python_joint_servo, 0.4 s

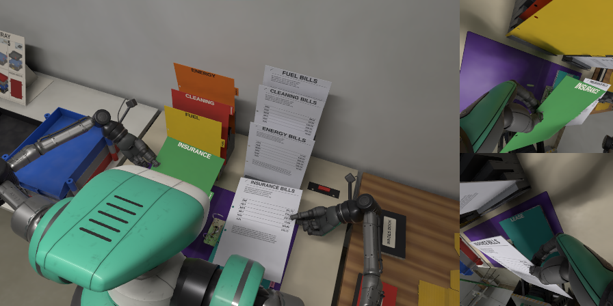R joints 37 69 -25 91 122 -98 78, 418 -274 163, -39 92 -4, 14 1 -99, 0, tips 15 42 124, 20 53 124, 8 53 124, -10 41 57, -20 37 55. L joints 83 81 -76 109 135 -72 72, 412 190 220, -40 -91 -12, -41 6 91, 0, tips 15 -43 123, 21 -53 125, 7 -52 124, -9 -40 62, -20 -37 56. Torso joints 203. Base. Camera -153 -252 1137, 59 20 -78, 35 -94 2
right.servo_j([0.643, 1.197, -0.438, 1.587, 2.130, -1.707, 1.368])
right.gripper.move(0.000)
right.move_thumb(0.015, 0.042, 0.124)
right.move_index(0.020, 0.053, 0.124)
right.move_middle(0.008, 0.053, 0.124)
right.move_ring(-0.010, 0.041, 0.057)
right.move_little(-0.020, 0.037, 0.055)
left.servo_j([1.453, 1.422, -1.324, 1.910, 2.357, -1.259, 1.258])
left.gripper.move(0.000)
left.move_thumb(0.015, -0.043, 0.123)
left.move_index(0.021, -0.053, 0.125)
left.move_middle(0.007, -0.052, 0.124)
left.move_ring(-0.009, -0.040, 0.062)
left.move_little(-0.020, -0.037, 0.056)
torso.move(0.203)
base.move(0.000, 0.000, 0.000)

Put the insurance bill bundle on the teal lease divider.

right.servo_j([0.640, 1.091, -0.543, 1.434, 2.070, -1.797, 1.369])
right.move_thumb(0.019, 0.073, 0.109)
right.move_index(0.020, 0.038, 0.118)
right.move_middle(0.005, 0.039, 0.116)
right.move_ring(-0.010, 0.042, 0.057)
left.servo_j([1.491, 1.399, -1.437, 1.892, 2.364, -1.257, 1.247])
left.move_thumb(0.019, -0.071, 0.108)
left.move_index(0.020, -0.038, 0.119)
left.move_middle(0.005, -0.039, 0.116)
left.move_ring(-0.010, -0.040, 0.062)
left.move_little(-0.019, -0.037, 0.056)
